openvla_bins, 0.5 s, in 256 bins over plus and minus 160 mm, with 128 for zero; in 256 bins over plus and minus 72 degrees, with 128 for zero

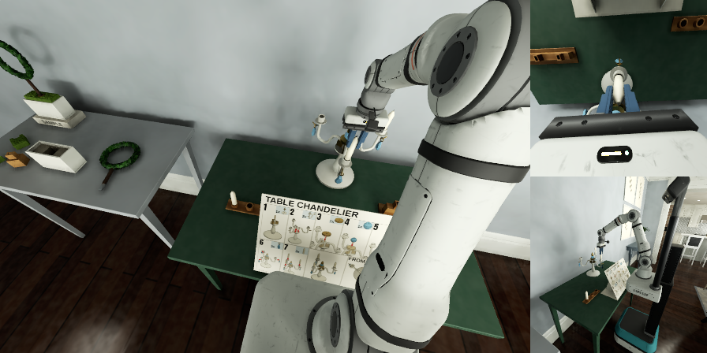R 284 -106 705, 0 60 80, -99 -13 10, 19. Base. Head 13 52. Camera 1570, 0 -62 -78

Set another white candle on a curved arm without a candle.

128 133 135 128 128 128 35 128 128 128 128 128
